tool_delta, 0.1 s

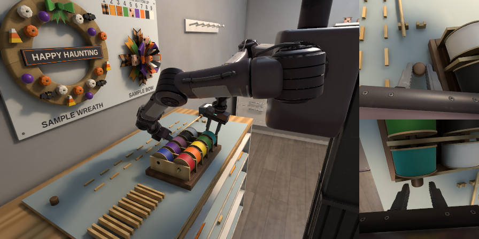R 145 428 903, -20 97 12, -84 -24 48, 38. L -63 476 932, 50 70 50, 72 -2 -69, 24. Base. Camera 527, -1 37 93, 100 3 0

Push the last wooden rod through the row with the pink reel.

R464519497500500500500 L493507471501505478476 B500500500
